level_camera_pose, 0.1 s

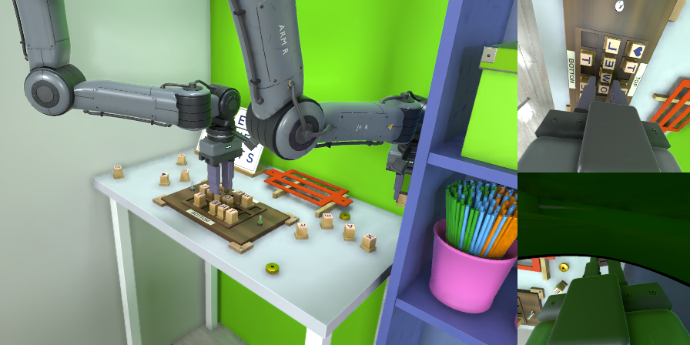R 358 412 844, 9 98 19, 91 0 -41, 19. L -75 425 881, 0 100 1, 69 0 72, 30. Base. Camera 495, 2 40 92, 100 -4 0
R590603461509598519591500459019 L481606470500600501569500572030 B500500500

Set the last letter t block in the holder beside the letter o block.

R578602461506598520596500472000 L472606475498600501571500570040
